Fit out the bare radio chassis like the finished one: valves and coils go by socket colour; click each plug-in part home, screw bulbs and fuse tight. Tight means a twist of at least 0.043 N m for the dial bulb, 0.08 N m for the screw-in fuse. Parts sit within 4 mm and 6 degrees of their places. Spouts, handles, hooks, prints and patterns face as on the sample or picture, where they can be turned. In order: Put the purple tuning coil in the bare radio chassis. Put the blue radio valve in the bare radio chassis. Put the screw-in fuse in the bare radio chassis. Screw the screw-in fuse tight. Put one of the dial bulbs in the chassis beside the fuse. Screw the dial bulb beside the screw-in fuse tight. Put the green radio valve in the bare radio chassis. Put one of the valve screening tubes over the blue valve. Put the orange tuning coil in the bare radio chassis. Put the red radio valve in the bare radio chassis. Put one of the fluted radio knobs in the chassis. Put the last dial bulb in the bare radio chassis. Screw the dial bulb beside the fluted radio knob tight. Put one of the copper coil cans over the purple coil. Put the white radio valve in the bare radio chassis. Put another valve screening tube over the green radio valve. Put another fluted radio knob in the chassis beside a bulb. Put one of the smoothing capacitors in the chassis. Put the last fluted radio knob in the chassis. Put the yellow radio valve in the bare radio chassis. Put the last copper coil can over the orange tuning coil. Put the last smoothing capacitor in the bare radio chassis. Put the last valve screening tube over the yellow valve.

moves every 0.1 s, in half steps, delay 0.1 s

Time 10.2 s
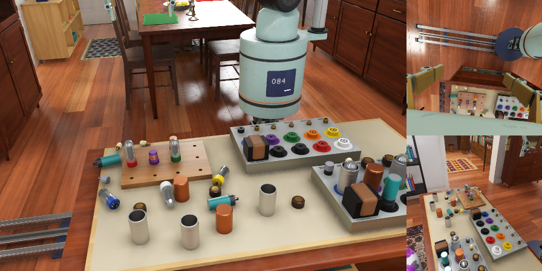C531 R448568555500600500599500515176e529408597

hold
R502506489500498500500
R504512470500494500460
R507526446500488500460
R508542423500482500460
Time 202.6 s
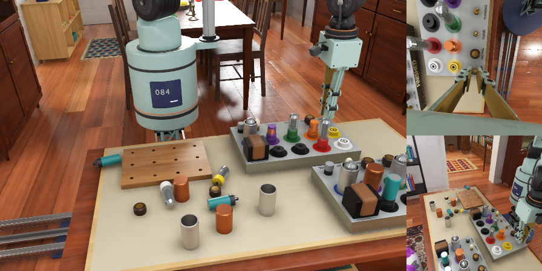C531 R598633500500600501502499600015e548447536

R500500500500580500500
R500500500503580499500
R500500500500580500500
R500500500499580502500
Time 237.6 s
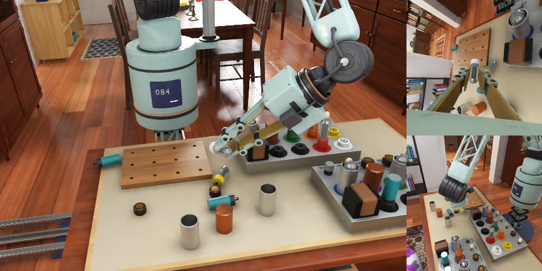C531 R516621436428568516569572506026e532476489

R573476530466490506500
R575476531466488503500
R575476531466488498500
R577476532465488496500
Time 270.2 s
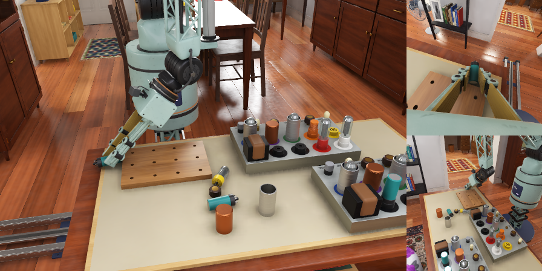C531 R430646465434571475465500594027e489469474

hold
R503476499504500505500
R508454498508502510500
R529442499512506512500
R546442497516508516500
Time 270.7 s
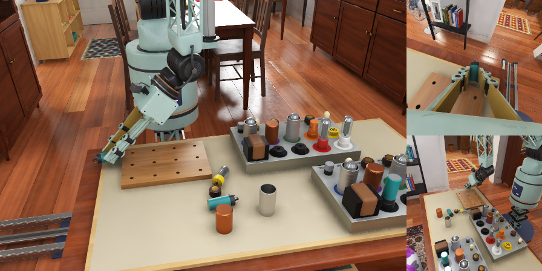C531 R431641465432569477465496594027e490465477

R563450496520510517500
R576466497521512515500
R586476496523512512500
R595476496528514507500
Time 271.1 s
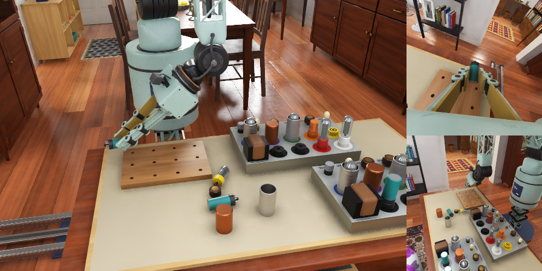C531 R444631464424564491473480594027e502459486

R601478495531516502500
R604480494533516496500
R601480495533514492500
R598480496532514486500
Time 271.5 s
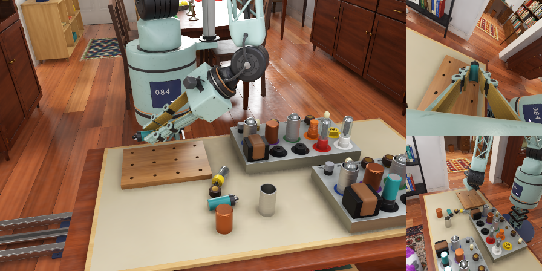C531 R466626463422562513483459590027e513463488

R598482496531516483500
R593482497528516480500
R588482497528514477500
R584482496525512473500
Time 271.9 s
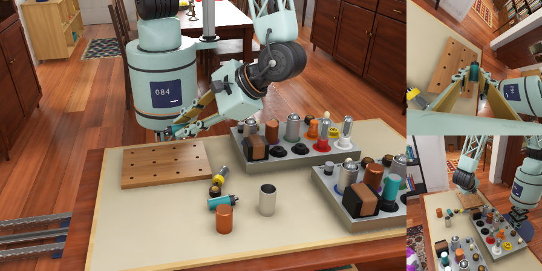C531 R487621462432564535485442580027e516466487

R582484495523512469500
R579484496521512468500
R579484496519510467500
R578484495516508465500
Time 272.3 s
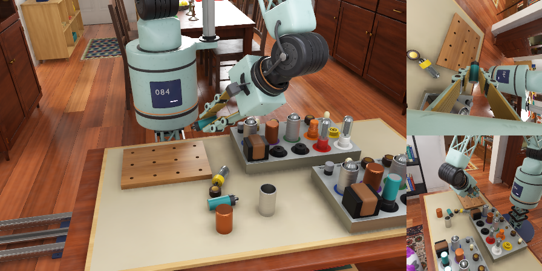C531 R505617461449569550477432570027e515467486

R575484496514508464500
R572484496513508463500
R569486497511508462500
R568486496507508460500
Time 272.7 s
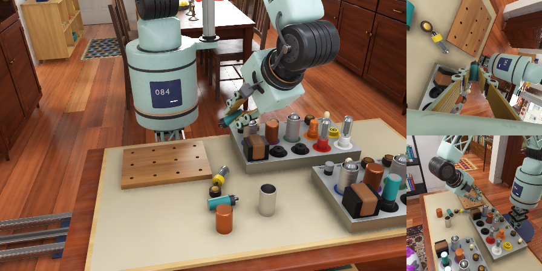C531 R522614461468574559463433564027e513467485

R566486495505506461500
R566484495505504461500
R565486497503504460500
R563490496500504461500
